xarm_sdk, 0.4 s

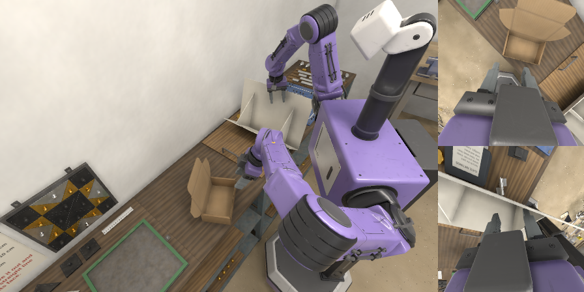R 216 -516 271, -15 -2 -99, -99 4 15, 50. L 407 23 312, 43 -1 -90, -2 -100 0, 50. Base. Camera 386 493 976, 12 -69 -72, -99 -8 -9
right.set_servo_cartesian([215.5, -516.1, 270.8, 171.6, -1.2, -91.9])
right.set_gripper_position(456)
left.set_servo_cartesian([406.8, 23.3, 312.5, 179.9, -25.7, -0.9])
left.set_gripper_position(451)
base.move(0.0, 0.0, 0.0)

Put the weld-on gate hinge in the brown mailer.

right.set_servo_cartesian([224.5, -515.2, 272.8, 179.5, 4.6, -101.4])
left.set_servo_cartesian([406.8, 23.4, 312.4, 180.0, -25.7, -0.9])
